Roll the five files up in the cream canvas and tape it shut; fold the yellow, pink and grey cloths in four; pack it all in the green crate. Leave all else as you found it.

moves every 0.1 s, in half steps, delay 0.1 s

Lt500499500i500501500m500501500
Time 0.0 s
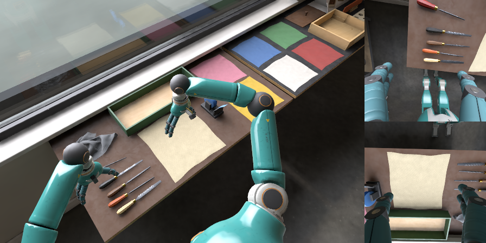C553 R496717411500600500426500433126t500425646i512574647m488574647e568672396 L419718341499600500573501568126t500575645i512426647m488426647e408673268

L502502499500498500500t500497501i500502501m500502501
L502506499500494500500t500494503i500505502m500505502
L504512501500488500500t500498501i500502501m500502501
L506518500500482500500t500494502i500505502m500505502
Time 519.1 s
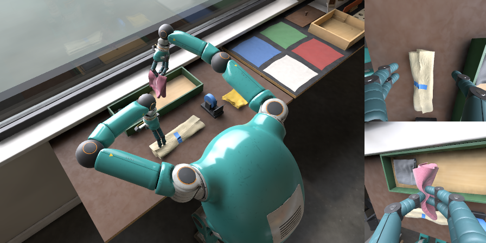C553 R464726498475595480574532559000t500493644i512507646m488507645e541687472 L462746416500600500439500579108t500563646i512438647m488438647e421680353

R457518472490500514500
R459518471490500514500
R460518475490500514500
R461520477489502512500
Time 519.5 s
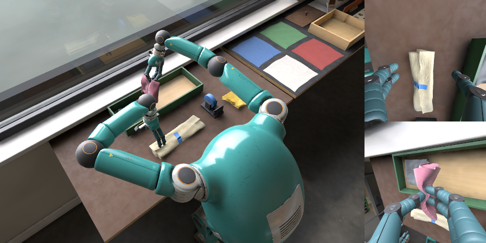C553 R455730492466590473570544556000t500493644i512507646m488507645e538691470 L462746416500600500439500579108t500563646i512438647m488438647e421680353

R463524476491502511500
R462526474494500508500
R465526476496500508500
R467524475496500508500
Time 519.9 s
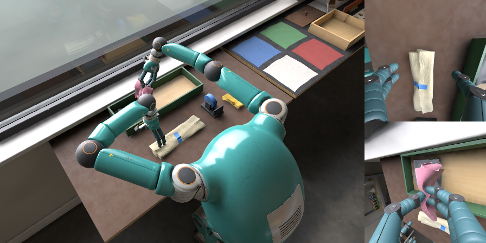C553 R446735487459585467567553552000t500493644i512507646m488507645e533695466 L462746416500600500439500579108t500563646i512438647m488438647e421681353

R473526481496500506500
R482524491496500506500
R493520498497500505500
R506520506
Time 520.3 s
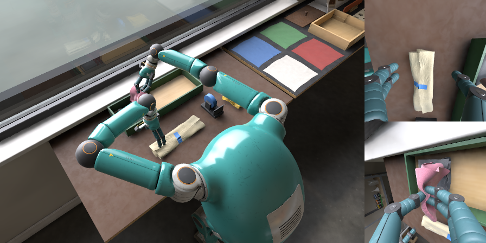C553 R440741482455582464564558551000t500493644i512507646m488507645e529698462 L462746416500600500439500579108t500563646i512438647m488438647e421680353

R513518515498500501500
R516516518
R518516515
R521516519501500497500
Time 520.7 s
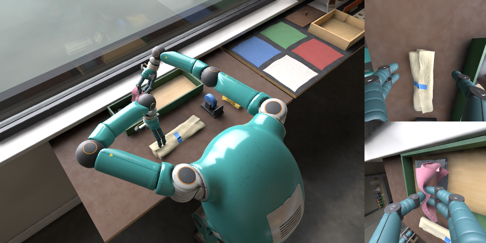C553 R442745485454581463564559550000t500493644i512507646m488507645e531701465 L462746416500600500439500580108t500563646i512438647m488438647e421680353

R523514520503500497500
R523514518
R524514517501500497500
R523514518503500497500
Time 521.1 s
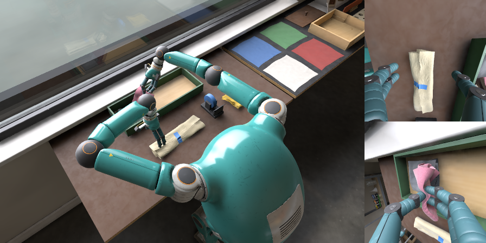C553 R447748489455582465564557551000t500493644i512507646m488507645e536704470 L462746416500600500439500579108t500563646i512438647m488438647e421681353

R523516518503500495500
R522518516504500494500
R520518517506500494500
R520518517506500492500
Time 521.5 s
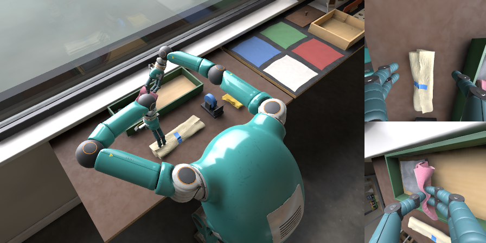C553 R452752493458584467566554552000t500493644i512507646m488507645e540705472 L462746416500600500439500579108t500563646i512438647m488438647e421681353

R519518515506500492500
R518518515506500492500
R517516513506500492500
R514512510504500494500
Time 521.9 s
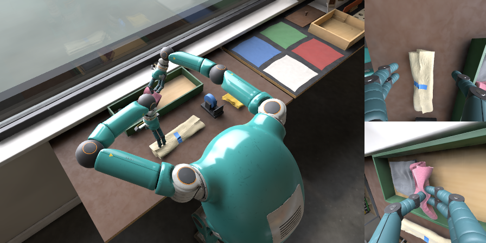C553 R457756496463588471569547554000t500493644i512507646m488507645e541706473 L462746416500600500439500579108t500563646i512438647m488438647e421680353

R509510508503500497500
R506506504
hold
R500500500
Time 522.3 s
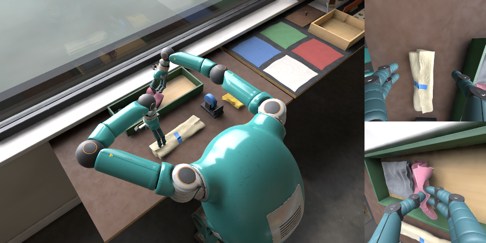C553 R459758498466590473571544556000t500493644i512507646m488507645e542706474 L462746416500600500439500579108t500563646i512438647m488438647e421680353

hold
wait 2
R503504503501500497500
R506506506504500494500
R511510509506500494500
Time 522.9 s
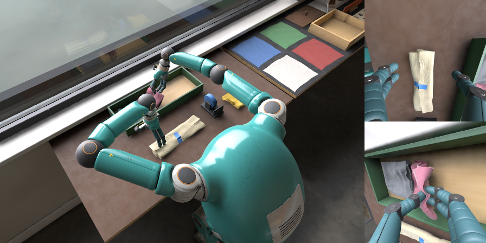C553 R459758498466590473571543556000t500493644i512507646m488507645e542706474 L462746416500600500439500579108t500563646i512438647m488438647e421680353

R516514512506500492500
R518518515508500491500
R517518513510500491500
R517520513509500489500
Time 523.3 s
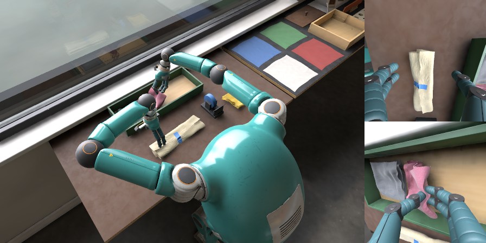C553 R462761501472593478573536558000t500493644i512507646m488507645e542706474 L462746416500600500439500579108t500563646i512438647m488438647e421681353

R517520513509500489500
R514520512512500486500
R514522512515500481500
R511520509517500480500
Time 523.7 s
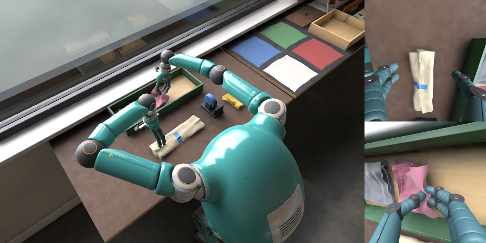C553 R466766504481597485576524560000t500493644i512507646m488507645e541706473 L462746416500600500439500579108t500563646i512438647m488438647e421681353

R511518509517500480500
R509514508513500483500
R506512504509500489500
R505506503504500494500
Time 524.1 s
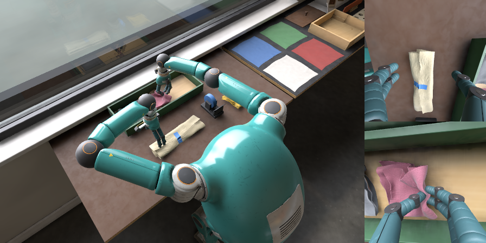C553 R469770506495600496579507562000t500493644i512507646m488507645e534706467 L462746416500600500439500579108t500563646i512438647m488438647e421680353

R503502501
hold
hold
hold
R501500502t500507497i500494497m500495498
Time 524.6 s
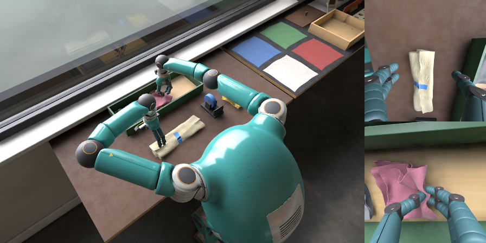C553 R470771506497600498579503562000t500493644i512507646m488507645e533707467 L462746416500600500439500580108t500563646i512438647m488438647e421680353

R503498501501500497500t500499500i500500499m500501500
Rt500493501i500505500m500506501
R501498502t500490501i500508500m500508501
Rt500492501i500507501
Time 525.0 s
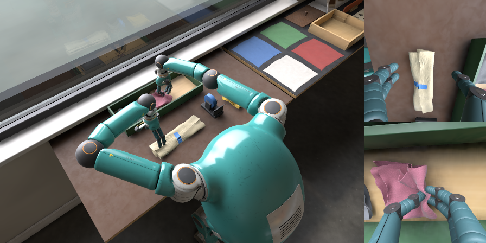C553 R470770507498600498579502562001t500491644i512509646m488509646e533707466 L462746416500600500439500579108t500563646i512438647m488438647e421680353

R501500502502500499500t500494501i500506501m500506501
R503500501t500496500i500505500m500505500
R503500501501500497500t500496500i500504500m500504500
R503500501t500497500i500504500m500504500
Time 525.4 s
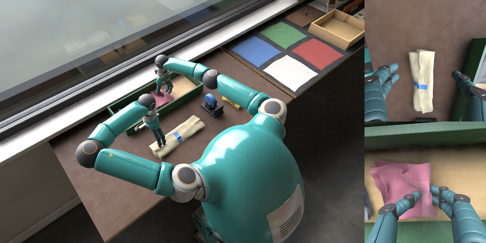C553 R470770507499600499579501562018t500482645i512517647m488517647e533706466 L462746416500600500439500579108t500563646i512438647m488438647e421680353

R500498500t500496500i500504500m500504500
hold
hold
R500500500502500499500
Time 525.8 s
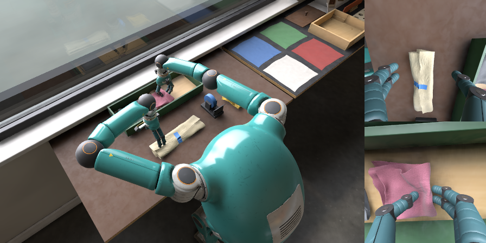C553 R471770507500600500579500562026t500478645i512521646m488521647e532706466 L462746416500600500439500579108t500563646i512438647m488438647e421680353

hold
hold
R503494501
R503486503t500499500i500501500m500501500
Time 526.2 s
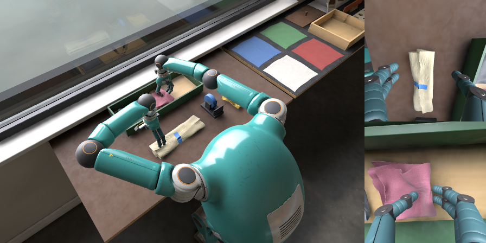C553 R471770507500600500579500562028t500477645i512522646m488522647e533706466 L462746416500600500439500579108t500563646i512438647m488438647e421680353

R505478503
R506474500
R507472502
R506470500
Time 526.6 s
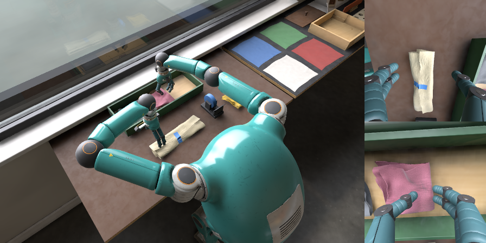C553 R472766508500600501579500562029t500476645i512523646m488523647e535704469 L462746416500600500439500579108t500563646i512438647m488438647e421680353

R508468498
R511468496t500499500i500501500m500501500
R511472496
R511474494
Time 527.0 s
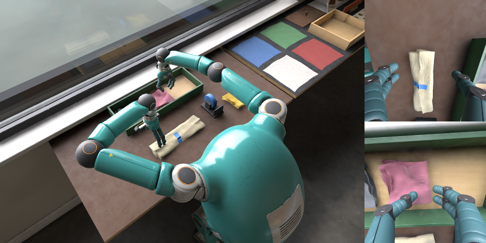C553 R474759507500600501579500562030t500476645i512523646m488523647e540700472 L462746416500600500439500579108t500563646i512438647m488438647e421680353

R508480493e516480512
R507486496
R503492497
hold
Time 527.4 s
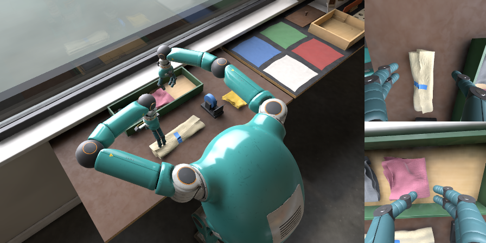C553 R475754506500600501579500562031t500475645i512524646m488524647e543696475 L462746416500600500439500579108t500563646i512438647m488438647e421681353

hold
R516496510
R533492519
R551488528498498501500
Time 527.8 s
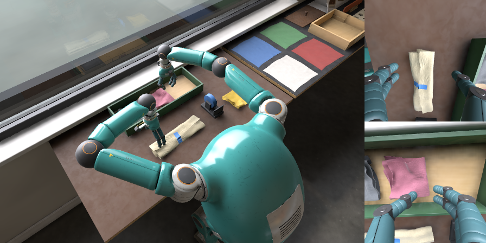C553 R477754507500600501579500562031t500475645i512524646m488524647e545696476 L462746416500600500439500579108t500563646i512438647m488438647e421681353

R561486533
R572484536
R579486536500498500500
R582488535
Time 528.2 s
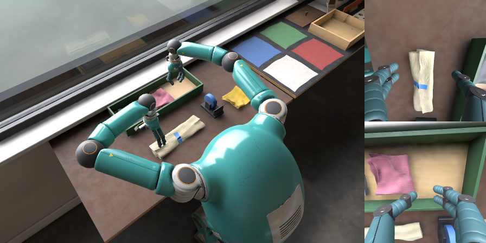C553 R490751513500600500578500562031t500475645i512524646m488524647e558694483 L462746416500600500439500579108t500563646i512438647m488438647e421681353

R581490531
R580492527499498498500
R581496524
R581500522
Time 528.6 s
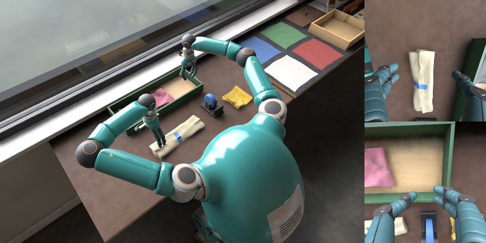C553 R508748520500600500577500563031t500475645i512524646m488524647e575692487 L462746416500600500439500579108t500563646i512438647m488438647e421681353

R582500520
R585504515498498501500
R588506512
R589508509
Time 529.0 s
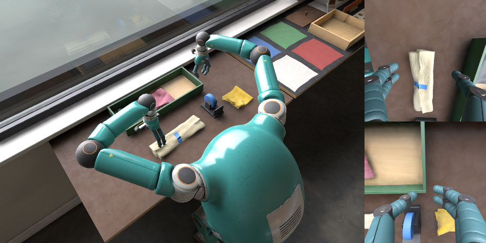C553 R527749524500600500577500564031t500475645i512524646m488524647e592691488 L462746416500600500439500579108t500563646i512438647m488438647e421681353

R590508505
R590512500
R590514499498498501500
R587514495
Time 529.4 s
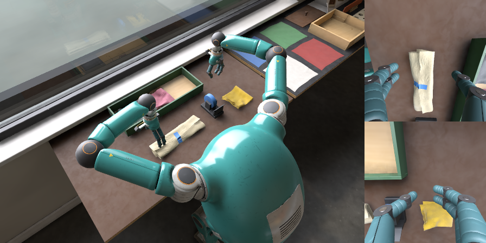C553 R547751525500600500577500564031t500475645i512524646m488524647e610690485 L462746416500600500439500579108t500563646i512438647m488438647e421681353

R585516490
R581518485
R578520481499500503500
R577524478499498503500
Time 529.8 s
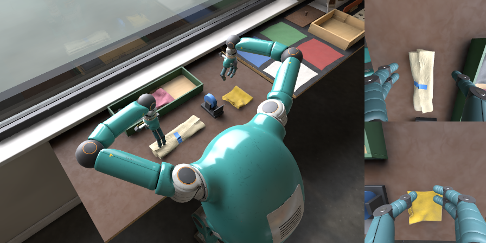C553 R565754522499600499576501565031t500475645i512524646m488524647e625687479 L462746416500600500439500579108t500563646i512438647m488438647e421681353

R576530474
R571534471
R562534472498498501500
R549530476
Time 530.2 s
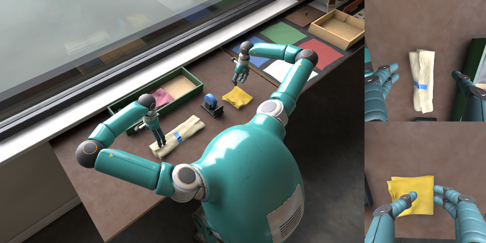C553 R582761516498600499575502566031t500475645i512524646m488524647e638683470 L462746416500600500439500579108t500563646i512438647m488438647e421681353

R534522483
R518512490
hold
R500500500
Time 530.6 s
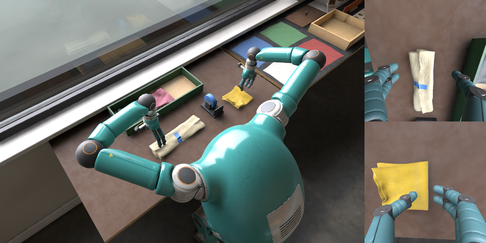C553 R590766512498600498575503567031t500475645i512524646m488524647e642681466 L462746416500600500439500579108t500563646i512438647m488438647e421681353

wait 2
R499504498
R499508498t500499500i500501500m500501500
R497512497500502500500
R496516495
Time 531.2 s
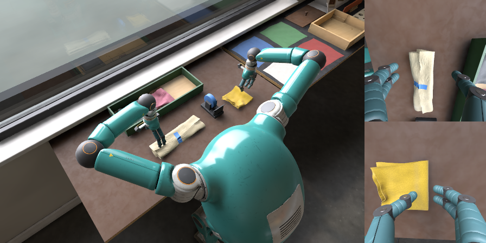C553 R590767512498600498575503566032t500475645i512524646m488524647e642681466 L462746416500600500439500579108t500563646i512438647m488438647e421681353

R498518492500502500500
R498518492t500499500i500501500m500501500
R498518494500502500500
R498516494
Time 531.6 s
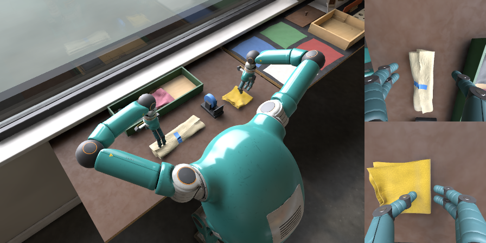C553 R589770511498600498576503565033t500474645i512525647m488525647e641682467 L462746416500600500439500580108t500563646i512438647m488438647e421681353

R499514496500502500500
R499510496
hold
hold
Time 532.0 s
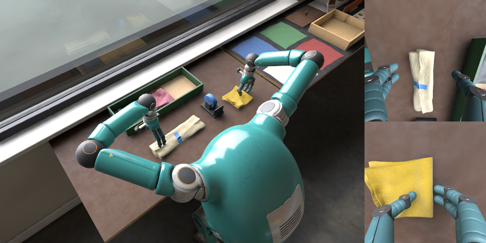C553 R588773510498600498577503564035t500473645i512525647m488525647e641683467 L462746416500600500439500579108t500563646i512438647m488438647e421681353

hold
R500502500
R500504500
R500506500
R498506501
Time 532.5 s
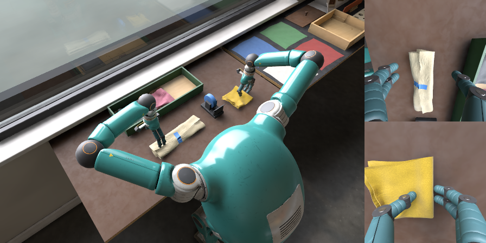C553 R588774510498600498576503564035t500473645i512525647m488525647e641683467 L462746416500600500439500579108t500563646i512438647m488438647e421681353

R498506501
R500506500
R500506500
R500508500
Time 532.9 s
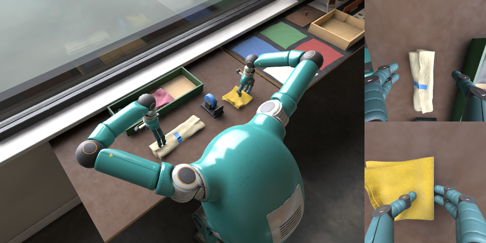C553 R588775510498600498576503564034t500474645i512525647m488525647e641683468 L462746416500600500439500579108t500563646i512438647m488438647e421681353

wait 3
R500506500
hold
hold
Rt500501500i500499500m500499500
R497506499t500505499i500496499m500496499
R497506497t500509497i500493498m500493498
R497504497t500513496i500490497m500489497
R499504496t500513496i500490497m500490497
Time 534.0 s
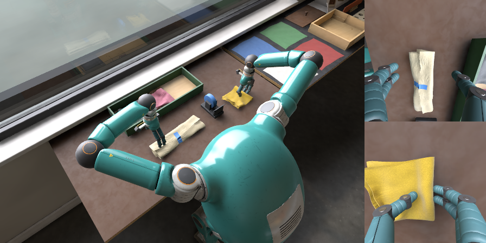C553 R588775509497600498576503564028t500477644i512522646m488522646e640683468 L462746416500600500439500579108t500563646i512438647m488438647e421681353

R497504497i500492498m500492498
R497502497t500507499i500494499m500494499
R497502497i500494499m500494499
R497504497t500504500m500495500
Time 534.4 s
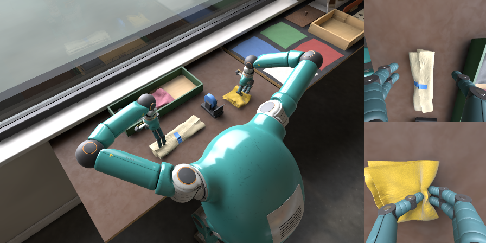C553 R587776509498600498577503564006t500489641i512513643m488513643e640684468 L462746416500600500439500579108t500563646i512438647m488438647e421681353

R497504497t500504500i500495500m500495500
R497504499t500503500i500496500
Rt500501501i500497500m500498500
Rt500499501i500498500m500499500
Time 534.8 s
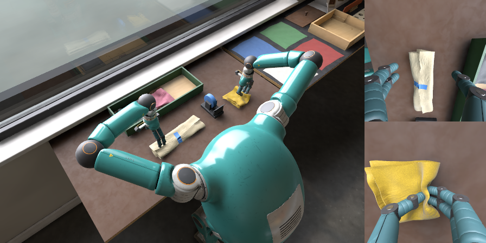C553 R587776508498600498576503564001t500492642i512511644m488510644e640684468 L462746416500600500439500579108t500563646i512438647m488438647e421681353

Rt500497502i500500501m500500501
Rt500496502m500501501
Rt500495503i500501502m500501501
Rm500502501
Rt500497502i500500501m500500501
R497506497t500501500i500498499m500497499
R497504497t500505498i500495498m500494498
R497504497t500508497i500492497m500491497
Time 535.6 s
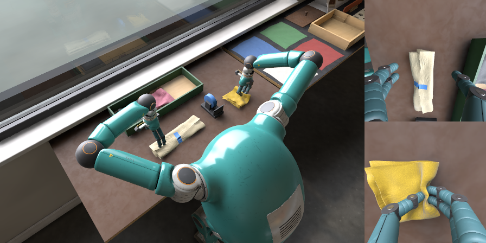C553 R586776508498600498576503564002t500491642i512510645m488511645e640684468 L462746416500600500439500579108t500563646i512438647m488438647e421681353

R497502497t500508497i500492497m500492497
Rm500492497
Rt500508497i500491497
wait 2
R500500500m500492497
R500496500
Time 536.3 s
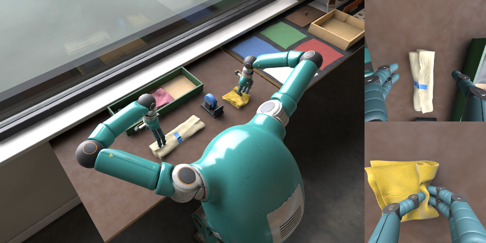C553 R586775508498600498576503564000t500493643i512510645m488509645e640684468 L462746416500600500439500579108t500563646i512438647m488438647e421681353

R497490499t500509496
R497482497502500499500i500490496
R497474497501500497500m500492496
R494470496501500497500
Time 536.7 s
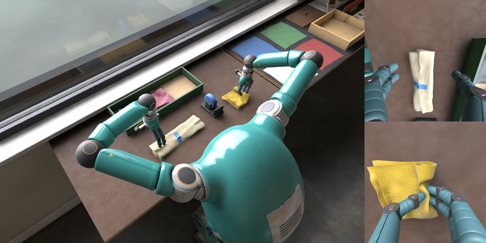C553 R586773507498600499577502564000t500493643i512510645m488509645e641683468 L462746416500600500439500579108t500563646i512438647m488438647e421681353

R492468494
R491470492m500492497
R489470491501500497500
R489470491
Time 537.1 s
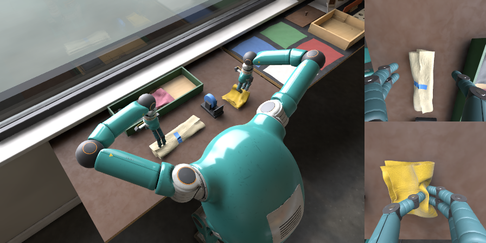C553 R584766506499600499577501564000t500493643i512510645m488508645e642681466 L462746416500600500439500579108t500563646i512438647m488438647e421681353

R488470489
R488470489
R488472489
R486472490
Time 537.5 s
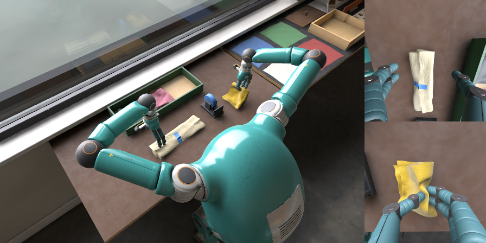C553 R581760504500600500577500564000t500492643i512510645m488508645e642680466 L462746416500600500439500579108t500563646i512438647m488438647e421681353

R486474488
R486476488
R488476489
R489482491
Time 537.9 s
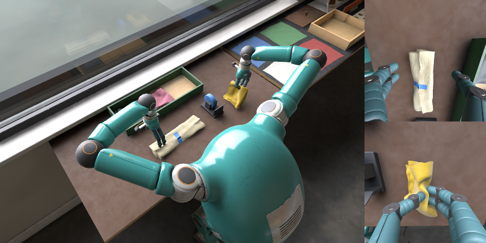C553 R578754501500600500577500564000t500492643i512510645m488508645e642679465 L462746416500600500439500579108t500563646i512438647m488438647e421681353

R492488494
R497494497
hold
R500500500
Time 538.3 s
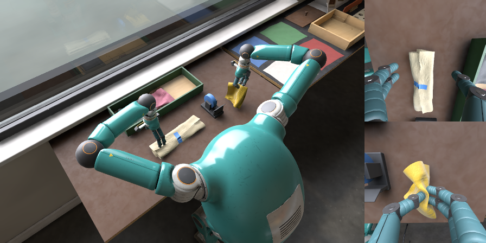C553 R577751500500600500577500564000t500492643i512510645m488508645e642679466 L462746416500600500439500579108t500563646i512438647m488438647e421681353

hold
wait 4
R496486501
R492472501
R489458504
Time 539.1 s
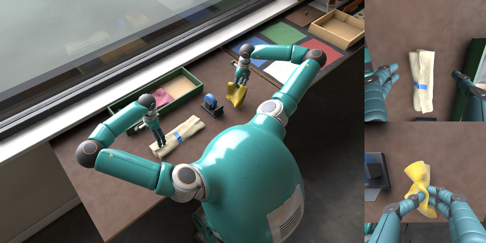C553 R576750500500600500577500564000t500492643i512510645m488508645e641679466 L462746416500600500439500579108t500563646i512438647m488438647e421681353

R485450507
R480448511
R476452512
R471460520
